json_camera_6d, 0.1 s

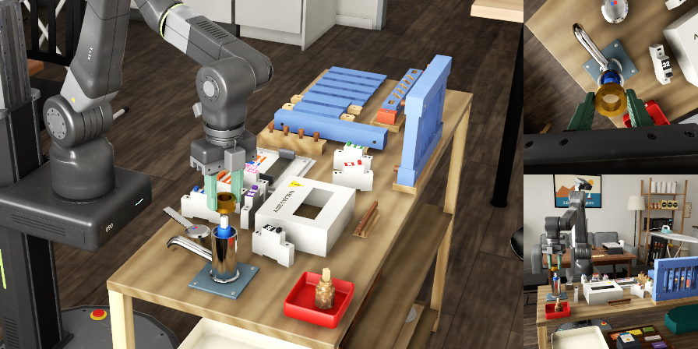R -68 44 1512, -2 88 47, 81 -26 52, 41. Base. Camera 1773, 2 -88 -47
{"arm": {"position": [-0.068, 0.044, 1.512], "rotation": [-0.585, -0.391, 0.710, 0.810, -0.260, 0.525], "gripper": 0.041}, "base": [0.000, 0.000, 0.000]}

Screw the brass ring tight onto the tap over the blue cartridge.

{"arm": {"position": [-0.068, 0.045, 1.513], "rotation": [-0.584, -0.392, 0.711, 0.811, -0.260, 0.524], "gripper": 0.031}, "base": [0.000, 0.000, 0.000]}
